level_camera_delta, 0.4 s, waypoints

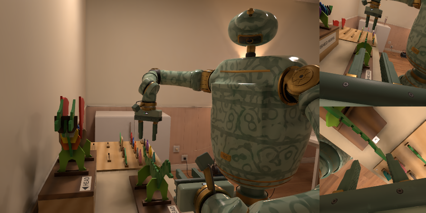R -43 257 994, 0 100 -2, -93 1 36, 52. L 75 228 544, -23 0 97, 97 0 23, 30. Base. Camera 428, 0 12 99, 100 -4 0

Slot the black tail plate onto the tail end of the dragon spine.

R477530661501544499500 L473541526500499500500 B500500500
